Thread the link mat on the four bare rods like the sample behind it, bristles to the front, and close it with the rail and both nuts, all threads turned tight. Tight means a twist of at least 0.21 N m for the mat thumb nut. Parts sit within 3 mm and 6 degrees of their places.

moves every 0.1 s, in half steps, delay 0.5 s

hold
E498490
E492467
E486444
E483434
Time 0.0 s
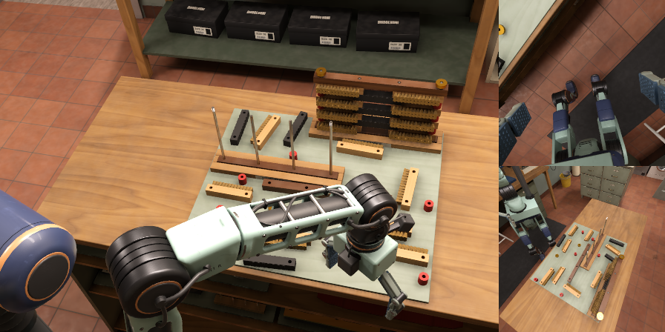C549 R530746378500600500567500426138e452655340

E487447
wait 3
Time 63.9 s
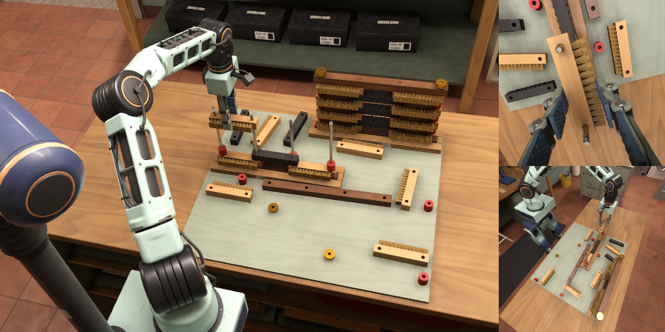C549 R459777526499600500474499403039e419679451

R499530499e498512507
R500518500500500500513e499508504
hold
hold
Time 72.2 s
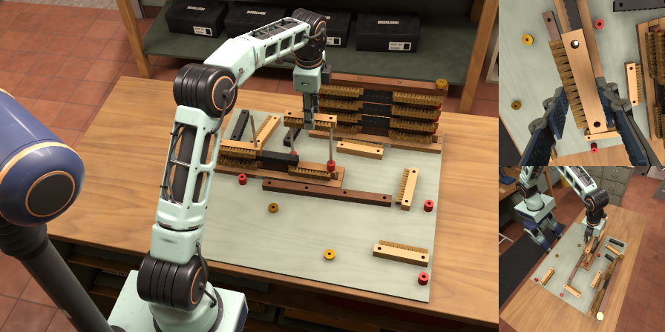C549 R514760510500600499526500597039e462669441

R500550500
R500570500
R500584500
R500588500e505528523
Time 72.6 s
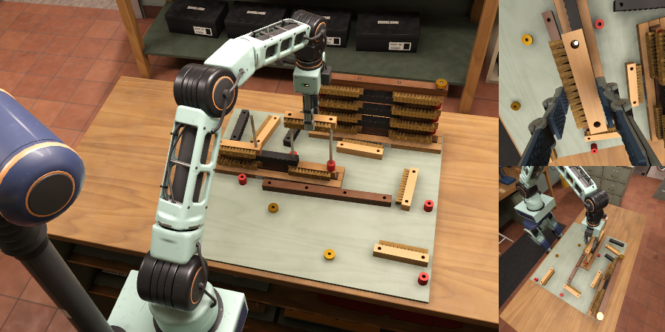C549 R514761510500600500526500597039e463669442

R500588500e505532526
R500584500e508532523
R500568500e508528517
R500546500e506520511
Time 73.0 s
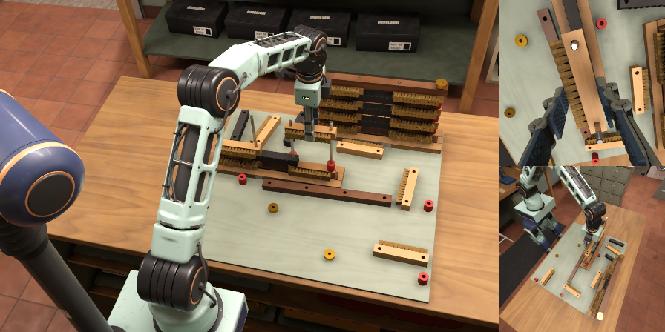C549 R514775510500600499526501597039e464673445

R500530500e504514507
R500518500501500501513e503506503
R500508500
hold
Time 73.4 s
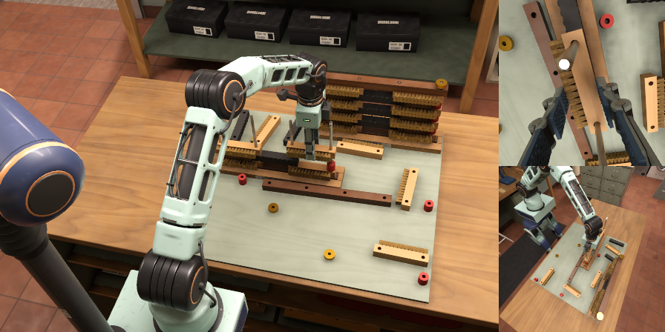C549 R514793510500600499526501597039e466680450

hold
R500500500
hold
hold
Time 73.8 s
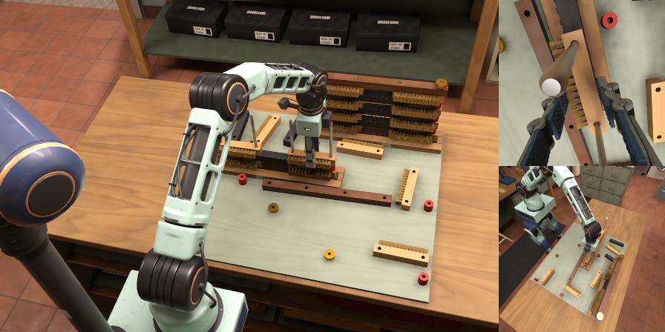C549 R514798510500600500526500597052e466682451

R500480500
R500456500500504500500
R500424500500518500500
R500396500500534500500
R499380501500546500500
R494380506500554500500
